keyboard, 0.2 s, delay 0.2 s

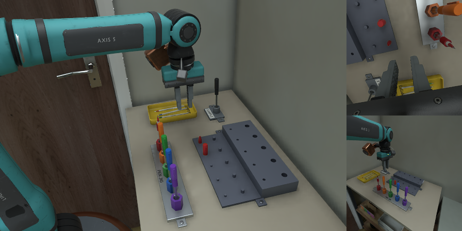R -1 430 700, -1 100 0, -98 -1 -20, 22. Camera 597, -4 56 83, 100 8 0

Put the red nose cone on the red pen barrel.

> d5 f37 w1
